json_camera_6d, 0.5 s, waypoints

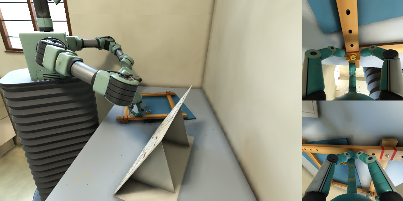R -66 77 951, 27 82 51, -83 -7 55, 0, tips 0 -6 146, 2 4 145, -8 0 146. L -170 -46 1261, -2 91 41, 48 36 -80, 42, tips 0 29 133, 25 -15 132, -24 -15 132. Base. Camera 500, 1 -91 -41
{"right": {"position": [-0.066, 0.077, 0.951], "rotation": [-0.489, 0.570, -0.661, -0.830, -0.071, 0.553], "gripper": 0.000, "thumb": [0.000, -0.006, 0.146], "index": [0.002, 0.004, 0.145], "middle": [-0.008, 0.000, 0.146]}, "left": {"position": [-0.170, -0.046, 1.261], "rotation": [0.876, -0.179, 0.447, 0.481, 0.365, -0.797], "gripper": 0.042, "thumb": [0.000, 0.029, 0.133], "index": [0.025, -0.015, 0.132], "middle": [-0.024, -0.015, 0.132]}, "base": [0.000, 0.000, 0.000]}

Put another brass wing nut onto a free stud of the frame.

{"right": {"position": [-0.066, 0.080, 0.952], "rotation": [-0.490, 0.566, -0.663, -0.831, -0.073, 0.552], "gripper": 0.031, "thumb": [0.000, 0.017, 0.130], "index": [-0.023, -0.013, 0.122], "middle": [0.024, -0.014, 0.120]}, "left": {"position": [-0.169, -0.046, 1.261], "rotation": [0.866, -0.188, 0.464, 0.501, 0.361, -0.787], "gripper": 0.032, "thumb": [0.000, 0.023, 0.132], "index": [0.021, -0.012, 0.132], "middle": [-0.020, -0.012, 0.132]}, "base": [0.000, 0.000, 0.001]}
